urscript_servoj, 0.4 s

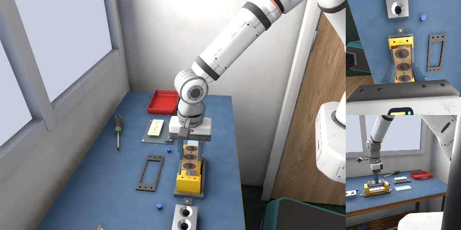R joints -37 40 95 0 45 -69, 515 348 886, 0 0 -100, 96 29 0, 43. Torso joints 493. Camera 318 852 1371, 38 -76 -54, -90 -43 -3
servoj([-0.6538, 0.6984, 1.6618, -0.0055, 0.7836, -1.2040])
rq_move(155)
set_torso([0.493])

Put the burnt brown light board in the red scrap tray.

servoj([-0.5315, 0.6945, 1.6518, -0.0062, 0.8005, -1.3253])
rq_move(163)
